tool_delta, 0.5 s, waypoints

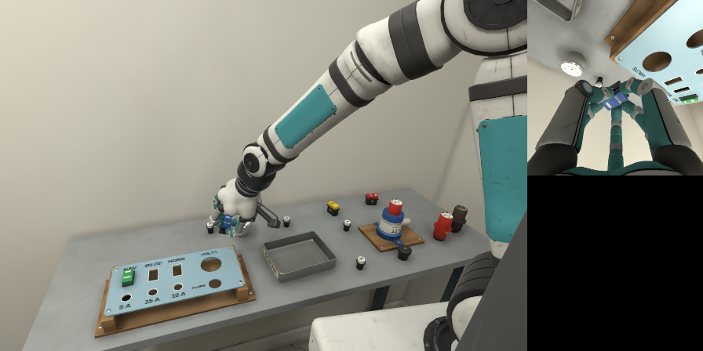R -84 450 621, -37 87 34, -93 -34 -14, 19, tips 0 -17 144, 24 -9 147, 9 15 144, -8 16 145, -25 -9 147. Base. Camera 590, 1 46 89, 100 -2 0

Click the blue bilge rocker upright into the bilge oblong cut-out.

R593647548526541481485t500517489i468512478m503479491r498475488l532513479
